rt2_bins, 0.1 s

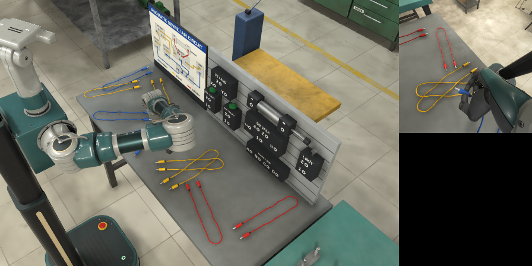R 469 -135 108, 54 -15 -83, -76 -50 -41, 0, tips 19 36 106, 19 56 108, 6 45 62, -10 43 56, -22 42 50. Base. Camera -63 -973 1277, 41 53 -74, 79 -61 0

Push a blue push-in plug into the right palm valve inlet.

0 143 125 128 129 125 155 255 128 128 128 128 128 127 128 128 128 128 128 128 128 128 128 128 128 128
